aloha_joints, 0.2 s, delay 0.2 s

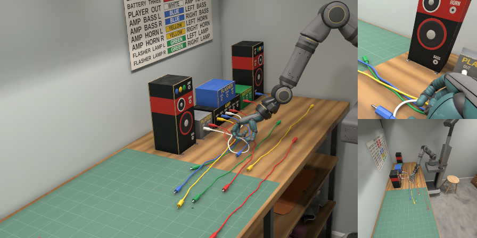R joints -17 43 17 110 -5 -20 33, 471 327 35, -5 53 -85, 99 13 3, 10, tips 15 23 90, 14 56 92, 6 36 63. Torso joints 546. Base. Camera -145 1584 664, 54 -77 -35, -83 -55 -7
[-0.304, 0.746, 0.292, 1.928, -0.084, -0.341, 0.576, 0.12, 0.015, 0.023, 0.090, 0.014, 0.056, 0.092, 0.006, 0.036, 0.063, 0.546, 0.000, 0.000, 0.000]

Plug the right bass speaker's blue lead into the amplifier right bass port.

[-0.419, 0.779, 0.223, 1.895, 0.039, -0.367, 0.552, 0.13, 0.015, 0.024, 0.090, 0.014, 0.056, 0.092, 0.006, 0.036, 0.062, 0.546, 0.000, 0.000, 0.000]
